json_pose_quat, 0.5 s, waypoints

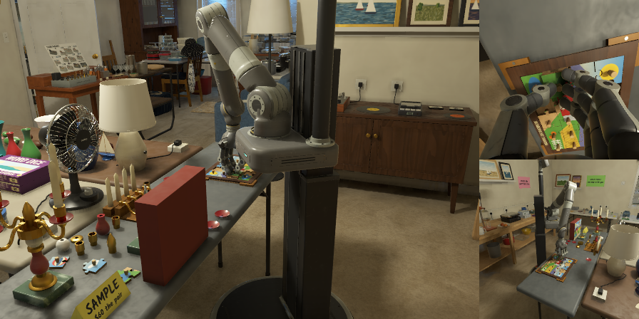R 99 -383 50, 0 0 -100, 63 -77 -1, 8, tips 0 -16 176, 30 12 177, 0 15 178, -30 12 177. Base. Camera 480 1321 722, -22 -92 -34, -97 24 -2
{"arm": {"position": [0.099, -0.383, 0.050], "rotation": [0.003, -0.942, -0.336, 0.001], "gripper": 0.008, "thumb": [0.000, -0.016, 0.176], "index": [0.030, 0.012, 0.177], "middle": [0.000, 0.015, 0.178], "ring": [-0.030, 0.012, 0.177]}, "base": [0.000, 0.000, 0.000]}

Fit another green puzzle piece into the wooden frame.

{"arm": {"position": [0.101, -0.381, 0.049], "rotation": [-0.007, -0.942, -0.336, -0.001], "gripper": 0.000, "thumb": [0.000, -0.014, 0.175], "middle": [0.000, 0.012, 0.177]}}
